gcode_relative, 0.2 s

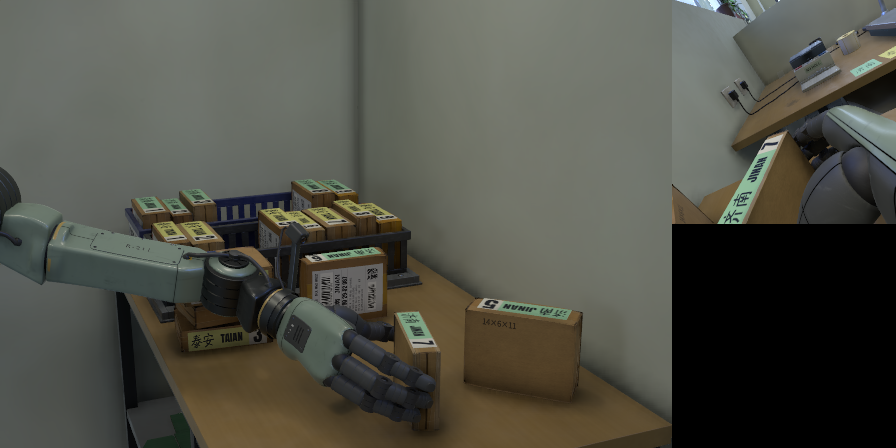R 543 -378 58, 84 -38 -37, -41 -91 2, 115, tips 20 -26 140, 27 134 144, 5 128 150, -16 128 145. Base. Camera -22 -1221 521, 46 84 -27, 88 -48 -1

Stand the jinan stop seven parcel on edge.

G91 G1 X0.1 Y2.1 Z0.0
M100 (thumb) 0.9 -2.9 -1.5
M100 (index) -0.1 2.1 -2.5
M100 (middle) 0.0 2.4 -1.6
M100 (ring) 0.0 2.2 -1.4
